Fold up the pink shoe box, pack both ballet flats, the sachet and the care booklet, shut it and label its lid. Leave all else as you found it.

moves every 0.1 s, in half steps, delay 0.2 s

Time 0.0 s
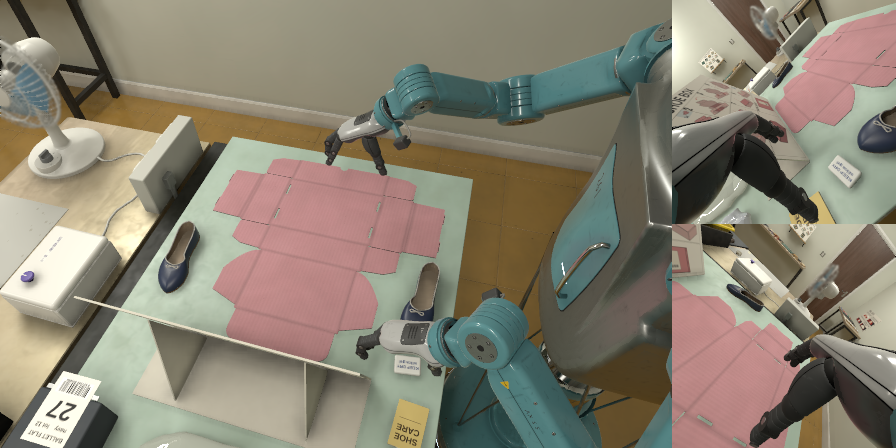C551 R508667428500600500406500534096t515488623i521606624m504606625e593645449 L523680326500600500594500466096t515512623i521394624m504394625e585664265

hold
B499497500
B498490501
B496481502
B494471502
B491461503
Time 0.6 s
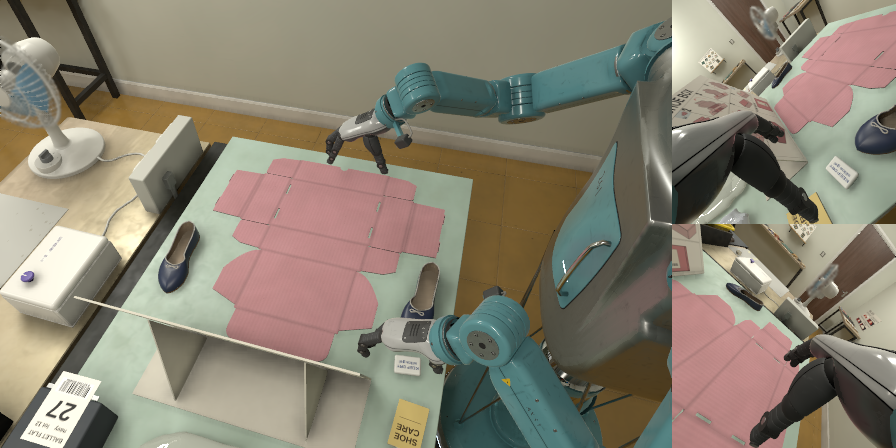C551 R510667431500600500406500534096t515488623i521606624m504606625e595645452 L525680329500600500594500466096t515512623i521394624m504394625e588664269

B490453504
B488447504
B487442505
B487437505
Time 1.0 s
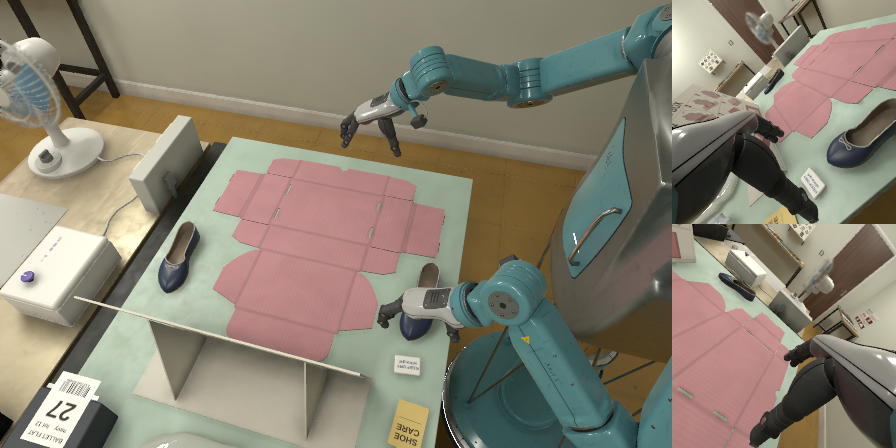C551 R518667444500600500406500533096t515488623i521606624m504606625e601645464 L534680342500600500594500467096t515512623i521394624m504394625e596664280

B486435505
B486434505
B486434506
B486436505
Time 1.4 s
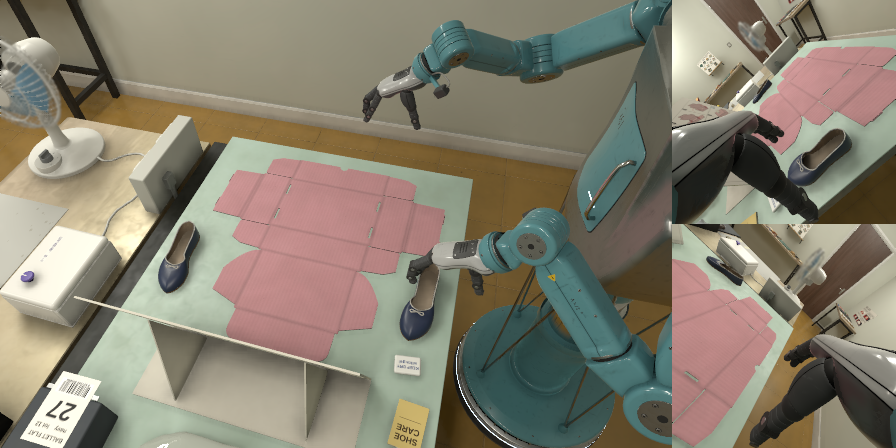C551 R533667470500600500405500531096t515488623i521606624m504606625e618645493 L551680368500600500595500469096t515512623i521394624m504394625e615664310

B486440505
B488444505
B489450504
B491457503
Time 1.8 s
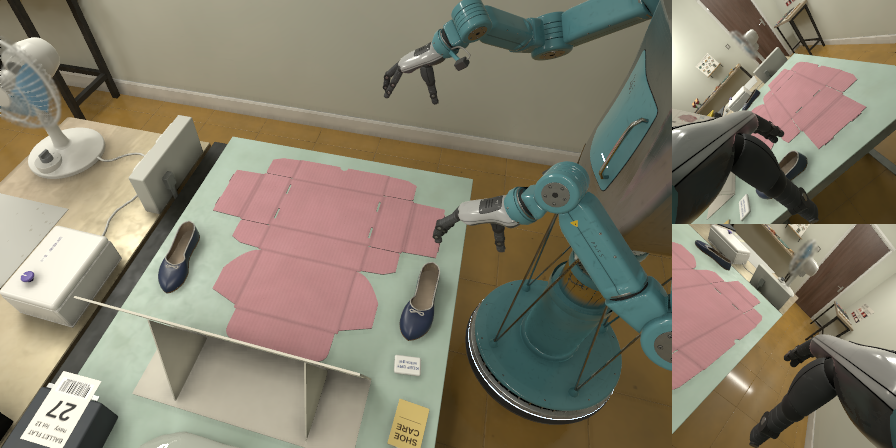C551 R546667492500600500405500530096t515488623i521606624m504606625e630645516 L566680390500600500596500470096t515512623i521394624m504394625e631664333

B493466503
B495475502
B496485501
B498493501
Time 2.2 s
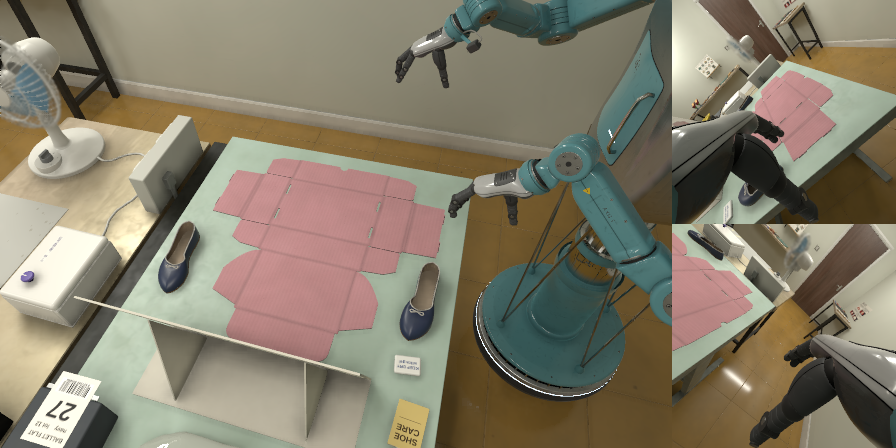C551 R553667504500600500404500529096t515488623i521606624m504606625e636645528 L573680403500600500596500471096t515512623i521394624m504394625e638664344

B500497504
B500494509
B500489516
B500484524
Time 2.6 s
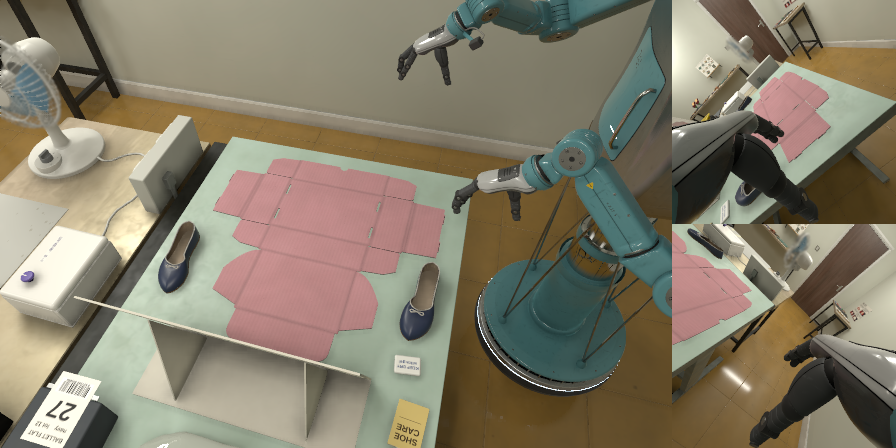C551 R554667505500600500404500528096t515488623i521606624m504606625e638645532 L575680404500600500596500472096t515512623i521394624m504394625e641664348

B500479531
B500474537
B501470542
B501467548
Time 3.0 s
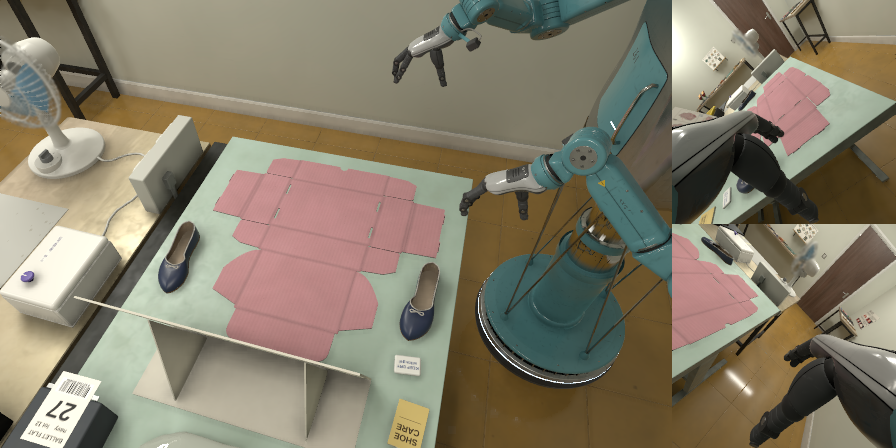C551 R549667502500600500402500519096t515488623i521606624m504606625e630645537 L580680404500600500598500481096t515512623i521394624m504394625e651664354

B501463554
B502460560
B502457564
B502454568
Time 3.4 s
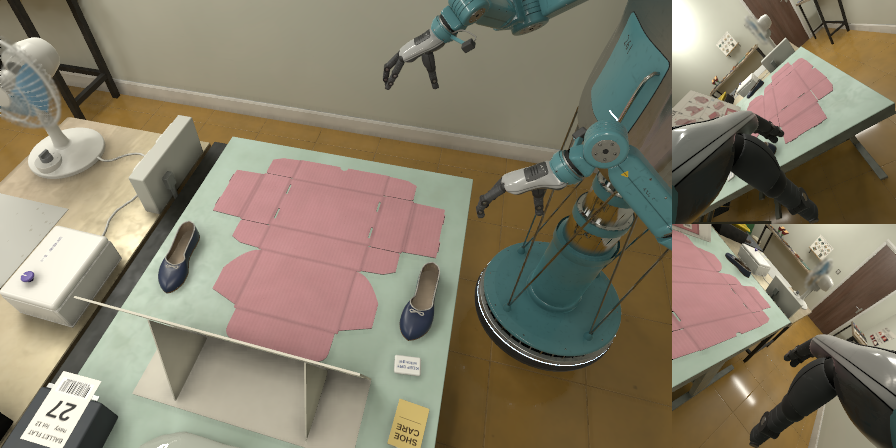C551 R544667498500600500400500505096t515488623i521606624m504606625e621645542 L588680405500600500600500495096t515512623i521394624m504394625e663664363

B503451572
B503449576
B503447579
B503446581
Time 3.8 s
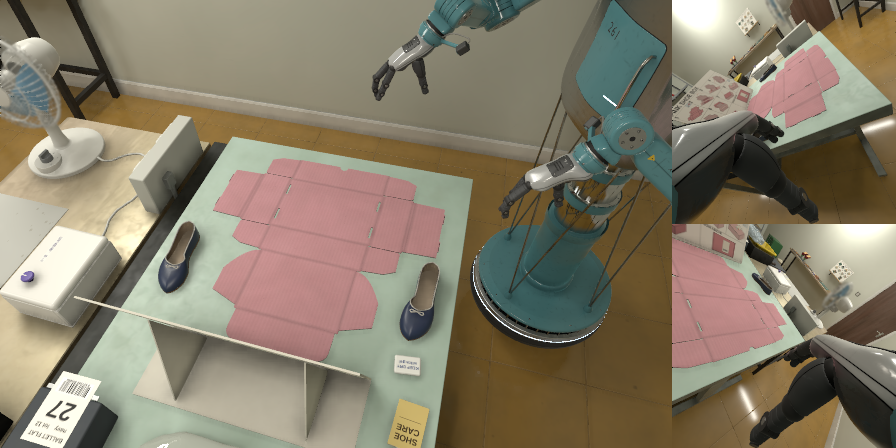C551 R536667488500600500402500481096t515488623i521606624m504606625e599645550 L601680408500600500598500519096t515512623i521394624m504394625e686664388

B504445582
B504444583
B504443584
B503443584
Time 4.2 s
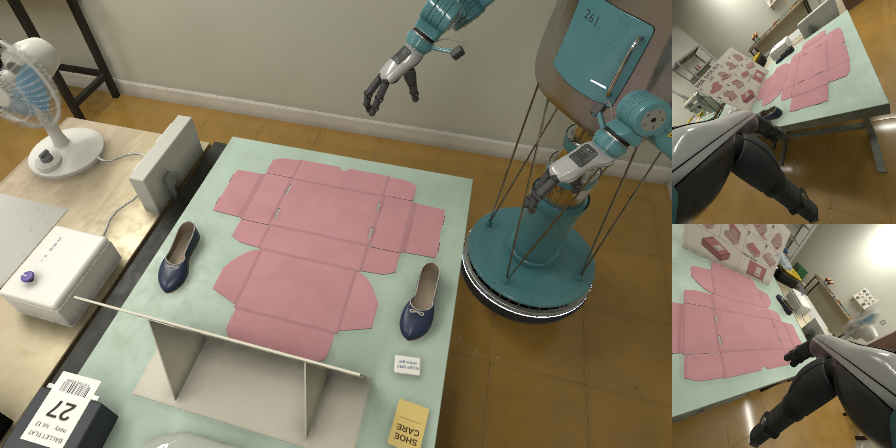C551 R531667476500600500410500457096t515488623i521606624m504606625e576645551 L614680415500600500590500543096t515512623i521394624m504394625e701664417

B503444583
B504445582
B504446580
B503447578
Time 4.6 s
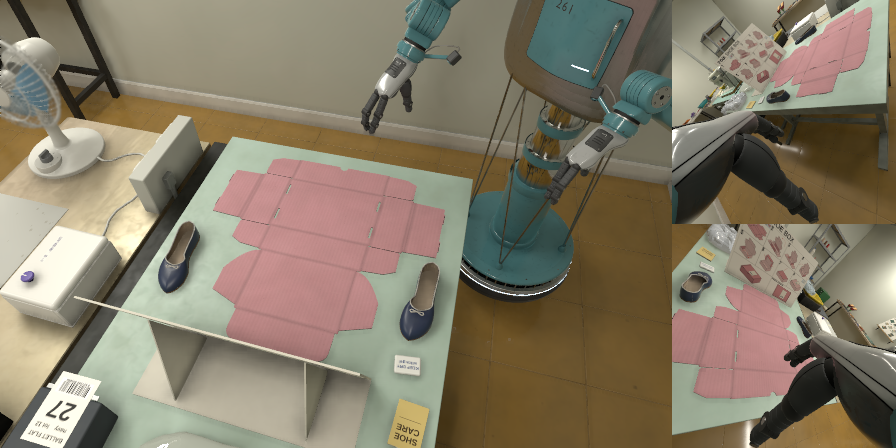C551 R529667465500600500421500438096t515488623i521606624m504606625e559645549 L623680423500600500579500562096t515512623i521394624m504394625e707664440

B502449575
B502452572
B503455568
B503457564
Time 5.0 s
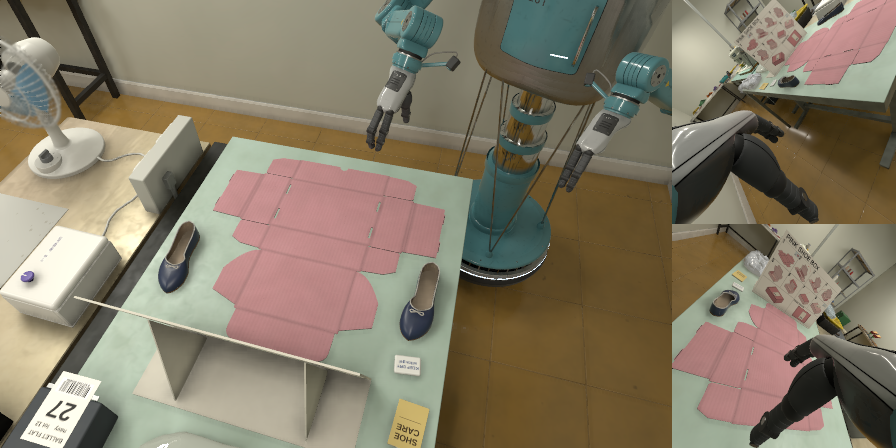C551 R529667451500600500440500420096t515488623i521606624m504606625e534645538 L631680436500600500560500580096t515512623i521394624m504394625e707664478

B502460559
B501464553
B500468548
B500472542
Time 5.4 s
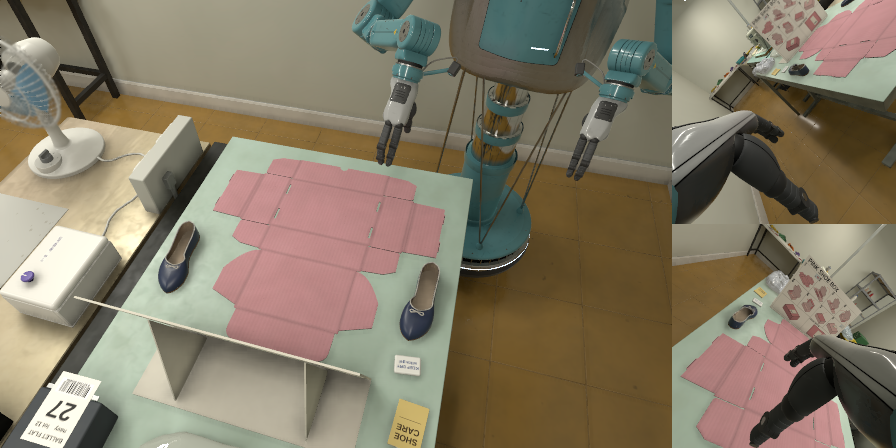C551 R531667443500600500454500411096t515488623i521606624m504606625e523645531 L635680444500600500546500589096t515512623i521394624m504394625e703664495

B501476536
B501480529
B500485523
B500489516
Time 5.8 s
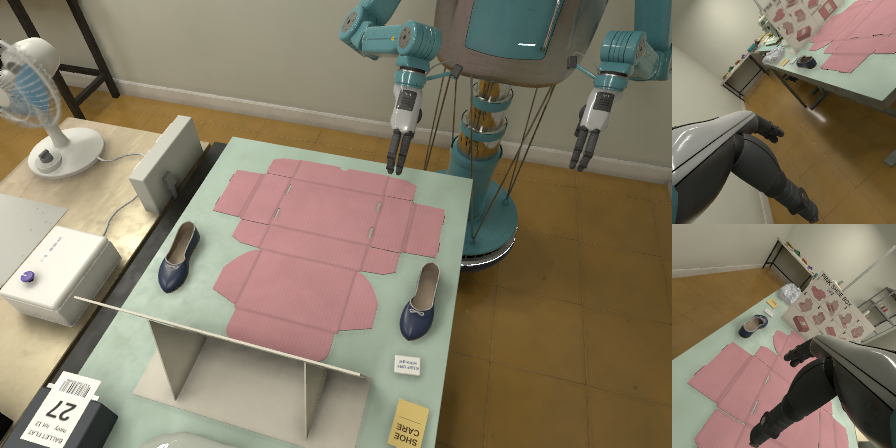C551 R534667437500600500465500406096t515488623i521606624m504606625e515645523 L636680451500600500535500594096t515512623i521394624m504394625e698664511

B500494509
B499496503
B498492500
B497482500
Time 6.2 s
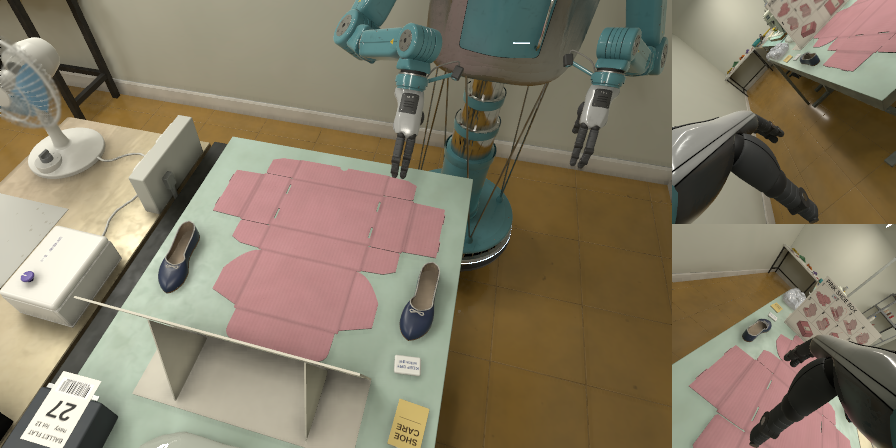C551 R535667435500600500469500405096t515488623i521606624m504606625e512645519 L637680453500600500531500595096t515512623i521394624m504394625e695664517

B496470500
B494459500
B493451500
B492444500
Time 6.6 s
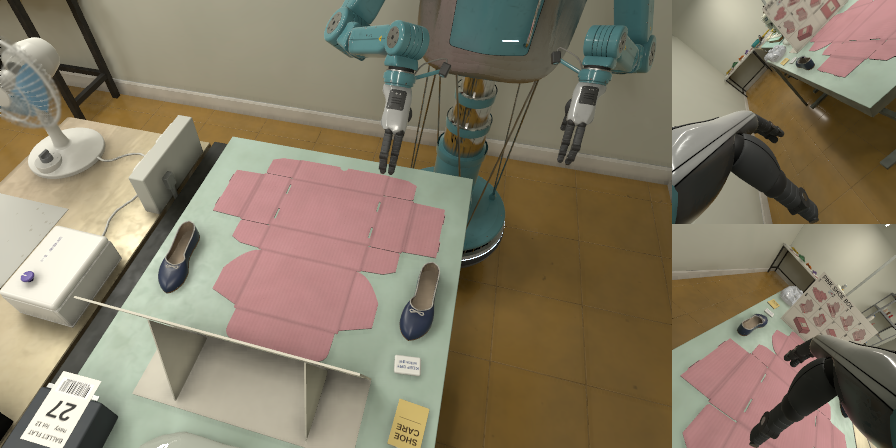C551 R527667439500600500469500405096t515488623i521606624m504606625e505645522 L628680457500600500531500595096t515512623i521394624m504394625e689664521

B491439499
B491436499
B491435500
B491436500
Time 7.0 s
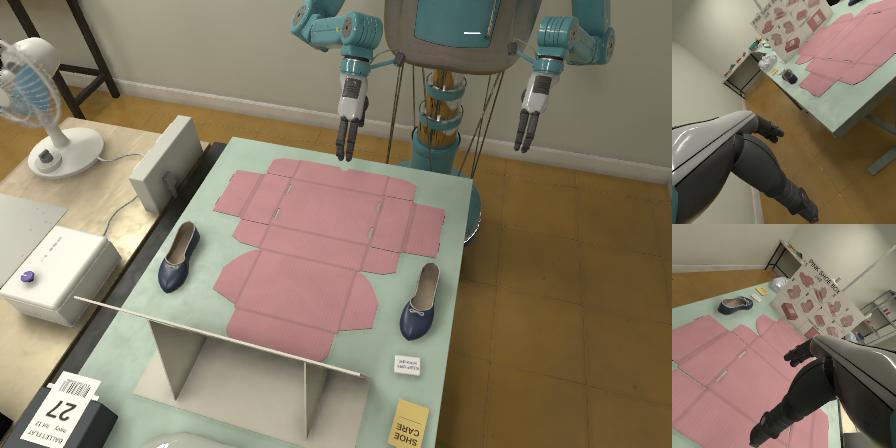C551 R504667450500600500469500405096t515488623i521606624m504606625e484645533 L605680468500600500531500595096t515512623i521394624m504394625e667664531

B491439500
B492443500
B493449500
B494457500
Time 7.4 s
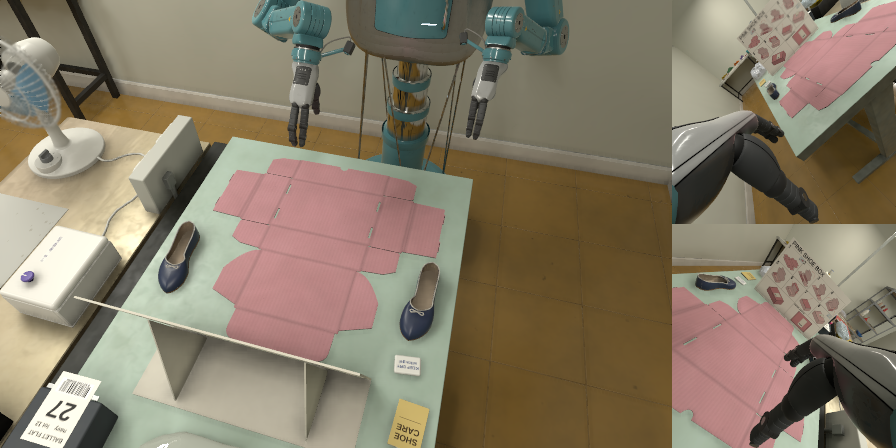C551 R476667464500600500469500405096t515488623i521606624m504606625e453645548 L577680482500600500531500595096t515512623i521394624m504394625e636664546

B495467500
B496477500
B498488500
hold
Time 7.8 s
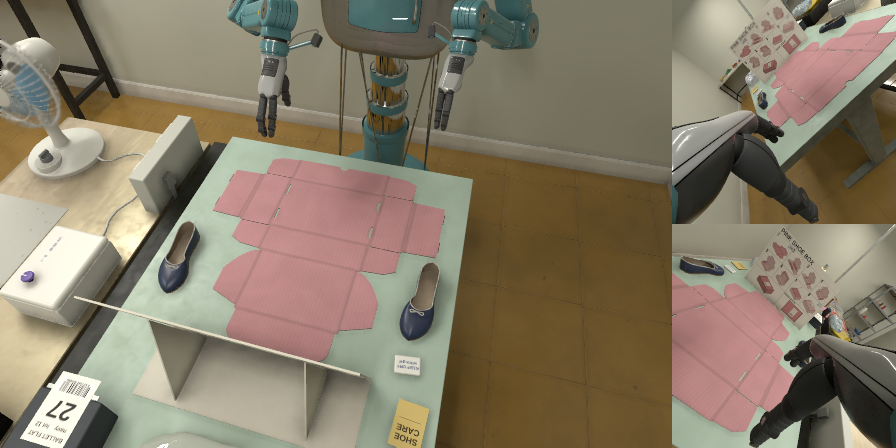C551 R462667471500600500469500405096t515488623i521606624m504606625e439645555 L563680489500600500531500595096t515512623i521394624m504394625e622664553

hold
hold
hold
hold
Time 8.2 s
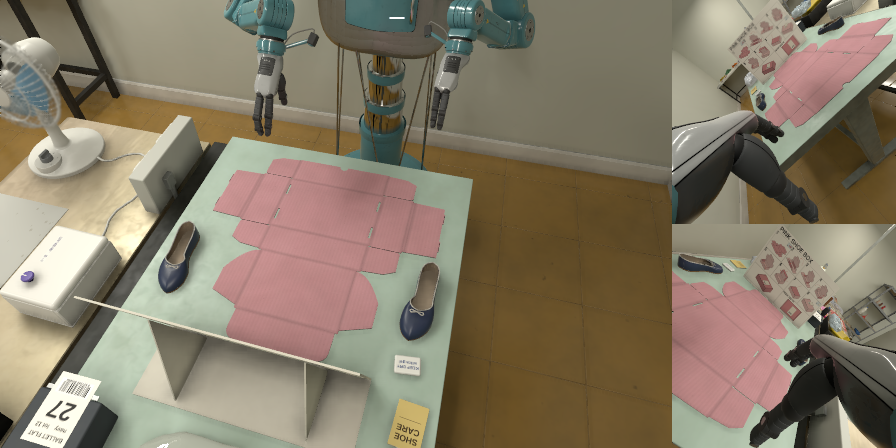C551 R462667471500600500469500405096t515488623i521606624m504606625e438645556 L563680489500600500531500595096t515512623i521394624m504394625e621664554

hold
hold
R474518472502500498500t500505501i500495501m500494500 L489504459502500500500t500495501i500505501m500506500
R444538444506498498500t500511501i500489501m500489500 L478508414504500498500t500489501i500511501m500511500
R423554421508498499500t500506502i500496501m500497500 L470510380504498498500t500494502i500504501m500504500
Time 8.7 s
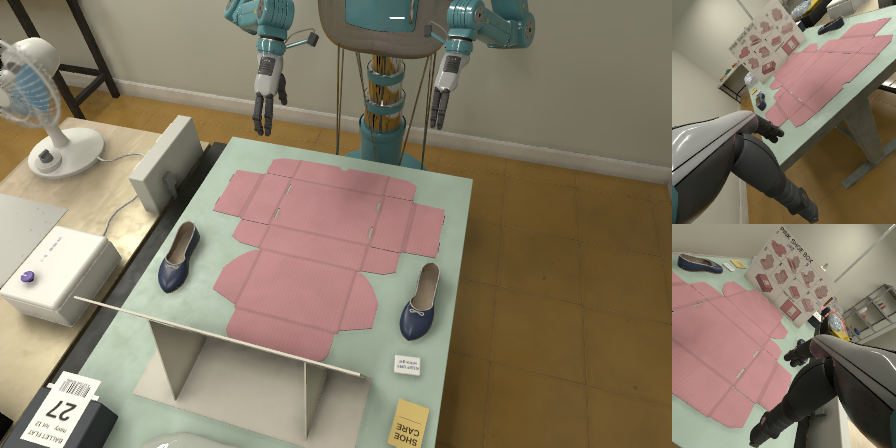C551 R461668471500600500469500405096t515488623i521605624m504606625e438645555 L563680489500600500531500595096t515512623i521395624m504394625e620664551

R418558412506498498500t500514502i500492501m500495500 L469510370504498498500t500486502i500508501m500505500
R423552421504498498500t500503500i500497500m500496500 L470508378t500497500i500503500m500504500
R433546431504498498500t500506500i500495500m500497500 L472508388502500500500t500494500i500505500m500503500
R442538442504498498500t500493498i500503499m500499500 L473510392502498500500t500507498i500497499m500501500
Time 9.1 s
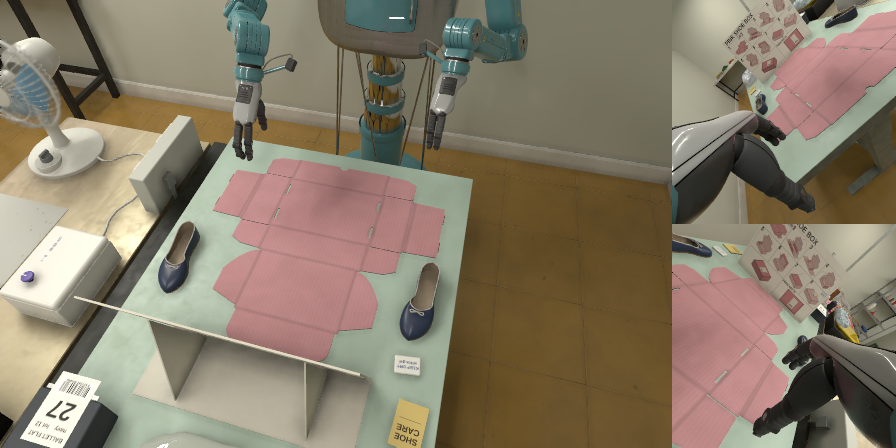C551 R446678455502600506470506405080t515501626i521595626m504597625e441638545 L557682465502600504530496595079t515499626i521405626m504403625e609663531

R453530453502498498500t500498500i500501500m500499500 L472510384502498500500t500502500i500499500m500501500
R468522466502498500500t500496499i500502499 L470510378502500500500t500504499i500498499
R483512483t500504500i500497500m500498500 L469510374502500500500t500496500i500503500m500502500
R494502494t500513501i500492501m500496500 L468510376502498498500t500488501i500508501m500504500
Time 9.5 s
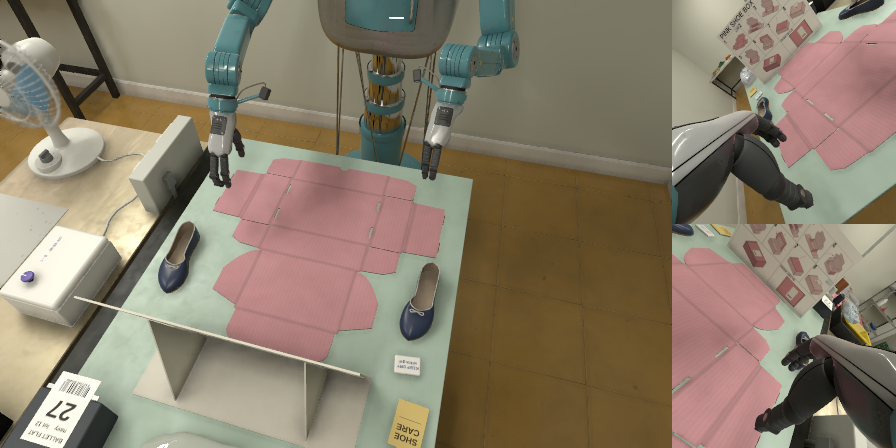C551 R435686445504599510472510405081t515499625i521595626m504595625e449626533 L551684441502600507529493595081t515501625i521405626m504405625e597655514

Rt500500499i500501500m500500499 L473510392t501480501i500513501m500507500
Rt500496499i500503499m500501500 L476508408500498500500t500504499i500497499m500498500
Ri500504499 L484506435i500492499m500496500
L491502461500500500500
